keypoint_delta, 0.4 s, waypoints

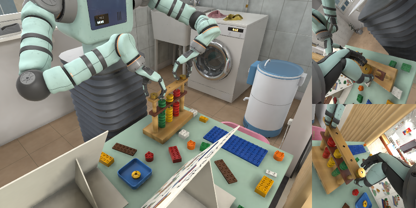R -19 393 654, 0 100 0, 95 0 -32, 38, tips 12 14 105, 20 65 105, 6 64 105. L 102 392 801, 0 100 0, 93 0 38, 37, tips 13 -14 104, 20 -64 105, 5 -64 105. Base. Camera 1320, -1 55 83, 100 3 0

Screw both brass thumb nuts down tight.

R500500500513500495486500504t500508500i500494501m500491500 L500500500489500495512500505t500493500i500506500m500508500 B500500500
